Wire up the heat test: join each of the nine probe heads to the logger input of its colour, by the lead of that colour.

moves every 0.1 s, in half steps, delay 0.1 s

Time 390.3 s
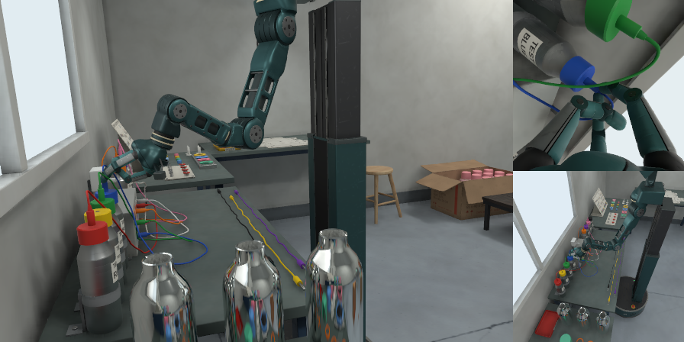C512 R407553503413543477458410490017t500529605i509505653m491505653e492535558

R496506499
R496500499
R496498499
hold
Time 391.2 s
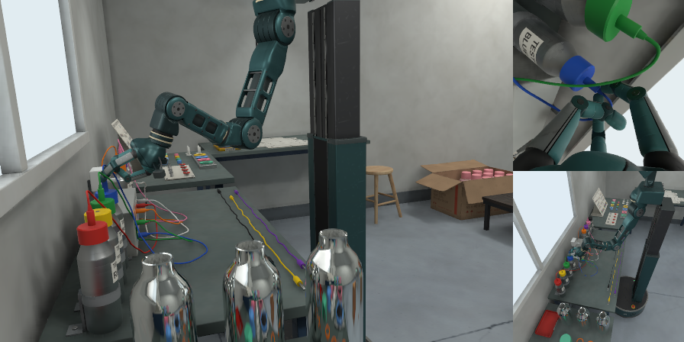C512 R406553503414545478456411489026t500529605i515509652m485509651e491535557

R500498502i500500501m499500501
Ri497499501m502499501
hold
hold
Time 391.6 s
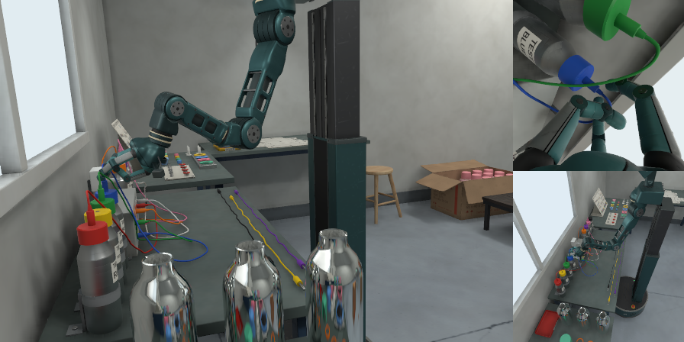C512 R406553503414545478456411489029t500529606i517510652m483510652e491535558

hold
R521494504498500500500
R547488508496500499500
R574488512485502495500
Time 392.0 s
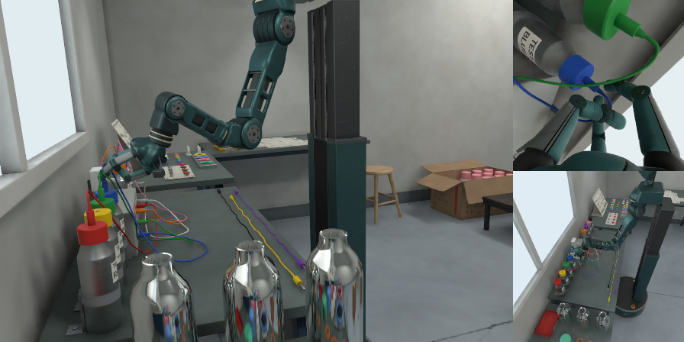C512 R409552503414545478456411489027t500529606i516509652m484509652e494536559

R593496512471506490500
R611512511455510481500
R620526506444514469500
R624534506442516458500
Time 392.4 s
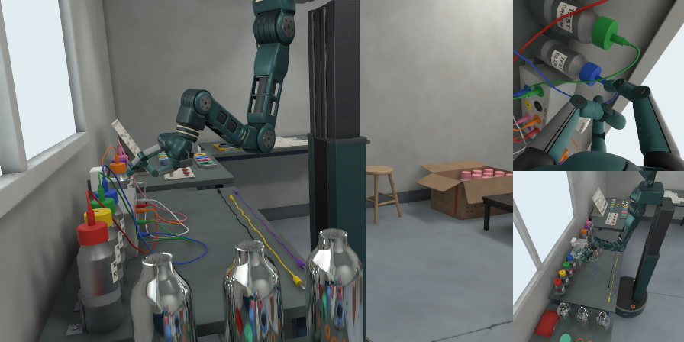C512 R430553505417547470447416514027t500529606i516509652m484509652e508542572

R622538506444518449500
R616538507448520442500
R610536507456522438500
R603536504461524435500
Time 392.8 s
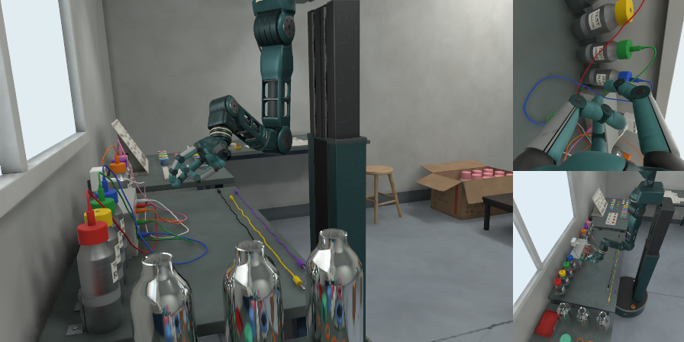C512 R456560506432562460427454551027t500529606i516509652m484509652e520544587

R599538505467524432500
R593542506474524430500
R590548507480526429500
R584556508486528427500
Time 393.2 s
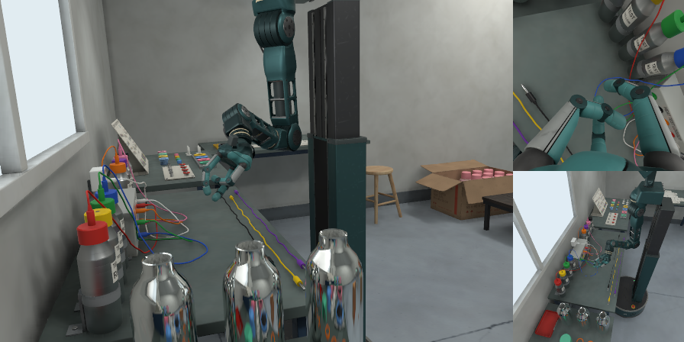C512 R478569506460579454429505570027t500529606i516509652m484509652e527543597

R578564510492528428500
R570570509499528431500
R563574507502528434500
R550578503504524446500
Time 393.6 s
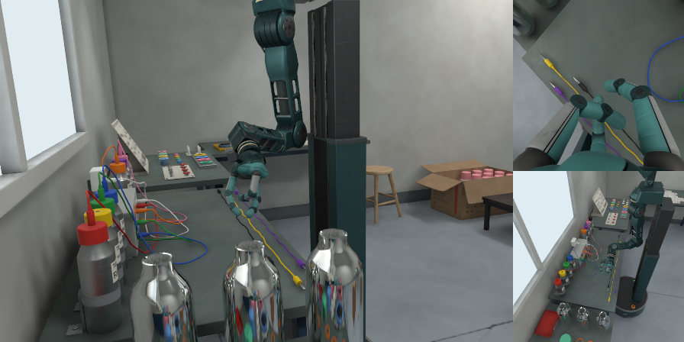C512 R493582508490588454453537580027t500529606i516509652m484509652e530542601

R536576498504518462500
R520558496502510481500
R507538496503504493500
R503518497
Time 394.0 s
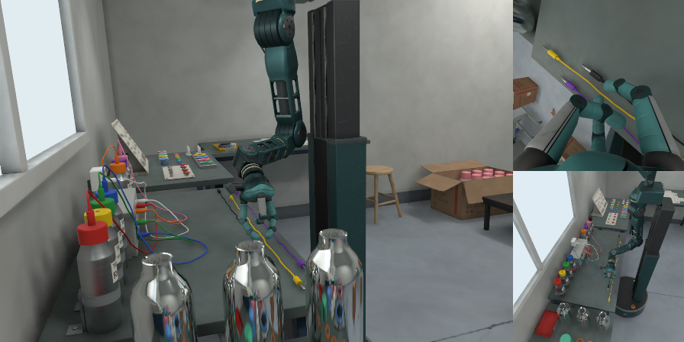C512 R502598507511589456478546586027t500529606i516509652m484509652e530542601

R502506500
R500502500
hold
hold
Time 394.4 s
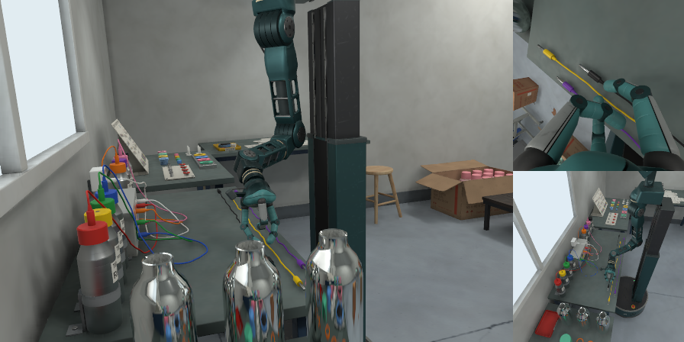C512 R503599507511589456478545587027t500529606i516509652m484509652e529542601

hold
R507512484
R512524471498502500500
R512528471
R507526478
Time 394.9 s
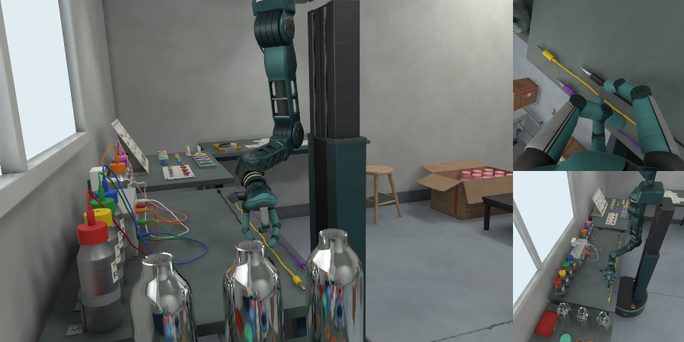C512 R504602504511589456479545586027t500529606i516509652m484509652e527543599

R505522485
R502518489
R501514496
R502512498
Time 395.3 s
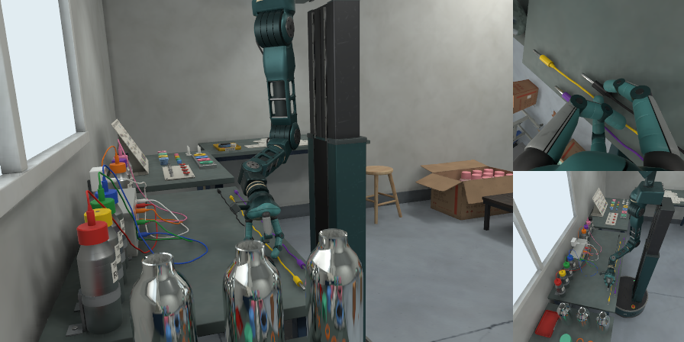C512 R505607500511589456479546586027t500529606i516509652m484509652e525543596

R500508500
R500504500
Rm501500501
Ri501500501m501500502
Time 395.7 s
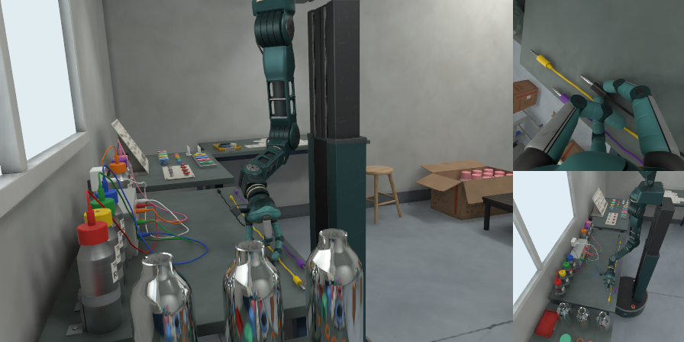C512 R505608500510589455479546586026t500529606i515509652m484509652e524543596

hold
Ri501501502
Rm497501502
Ri491495500m507496500
